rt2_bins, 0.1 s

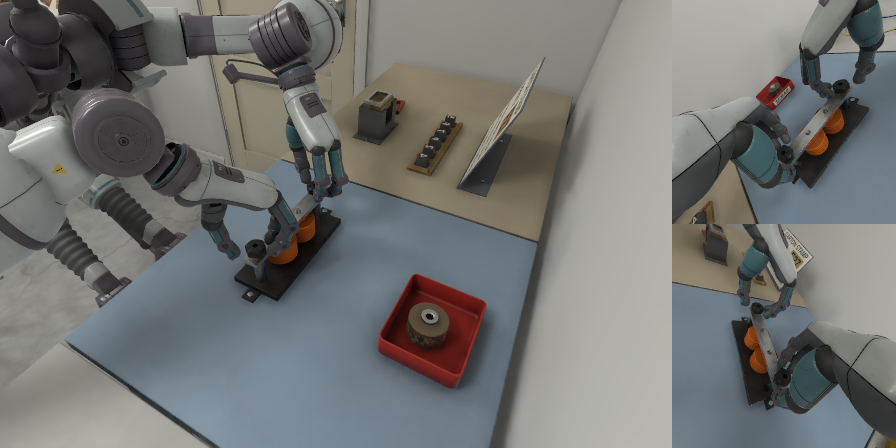R 701 -93 945, 0 -2 -100, 68 73 -1, 38, tips 22 28 153, 34 87 155, 9 87 154. L 701 90 946, -1 0 -100, -92 40 1, 37, tips 21 -29 153, 34 -87 155, 9 -87 155. Base. Camera 1019 -399 1373, -36 65 -67, 87 49 0

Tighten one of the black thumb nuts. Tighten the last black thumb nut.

0 128 128 128 128 128 159 174 128 128 128 128 128 128 128 128 128 128 128 128 128 128 159 175 128 128 128 128 128 128 128 128 128 128 128 128
